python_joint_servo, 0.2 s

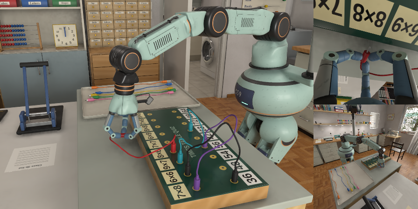R joints -20 73 32 -3 64 -53, 670 251 27, 8 2 -100, 26 96 4, 15, tips 0 -16 133, 12 8 132, -13 7 132. Torso joints 302. Base. Camera 762 1005 436, -24 -90 -37, -97 26 0
arm.servo_j([-0.353, 1.277, 0.564, -0.050, 1.125, -0.932])
arm.gripper.move(0.015)
arm.move_thumb(0.000, -0.016, 0.133)
arm.move_index(0.012, 0.008, 0.132)
arm.move_middle(-0.013, 0.007, 0.132)
torso.move(0.302)
base.move(0.000, 0.000, 0.000)

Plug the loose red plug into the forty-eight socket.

arm.gripper.move(0.000)
arm.move_thumb(0.000, -0.014, 0.131)
arm.move_index(0.009, 0.006, 0.130)
arm.move_middle(-0.010, 0.006, 0.130)
